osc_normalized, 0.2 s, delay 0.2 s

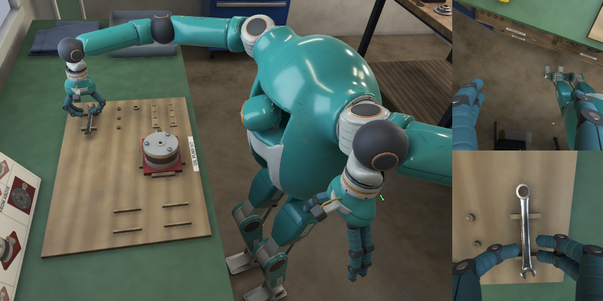R 568 -402 51, 0 0 -100, 97 -24 0, 22, tips 0 -20 130, 12 19 131, -12 19 131. L 233 399 265, 1 0 -100, 0 -100 0, 126, tips 0 75 145, 12 -74 147, -12 -74 147. Base. Camera 602 619 822, -36 -62 -69, -90 43 7

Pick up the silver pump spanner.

[-0.001, 0.000, -0.058, 0.000, 0.000, 0.000, 0.66, 0.000, 0.000, 0.000, 0.000, 0.000, 0.000, 0.000, 0.000, 0.000, 0.000, 0.000, 0.000, 0.000, 0.000, 0.000, -1.00, 0.000, 0.000, 0.000, 0.000, 0.000, 0.000, 0.000, 0.000, 0.000, 0.000, 0.000, 0.000]
